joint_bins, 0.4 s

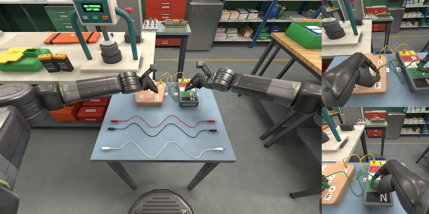R joints 84 44 -100 90 -128 34 -83, 606 -140 87, 13 58 -81, 96 -27 -3, 0, tips 16 36 124, 16 58 126, 7 44 65, -10 43 57, -22 41 52. L joints 80 30 -95 92 39 -48 109, 590 25 89, 15 -54 -83, -97 -26 0, 0, tips 15 -36 124, 16 -59 125, 7 -45 64, -10 -42 58, -22 -41 52. Torso joints 349. Base. Head 0 49. Camera 76 -1 557, 65 0 -76, 0 -100 0

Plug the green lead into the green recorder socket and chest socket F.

125 125 129 128 114 132 135 0 128 128 128 128 128 128 128 128 128 128 128 128 128 128 128 115 134 134 131 107 141 141 0 128 128 128 128 129 128 128 128 129 128 128 128 128 128 128 128 128 128 128 128 128
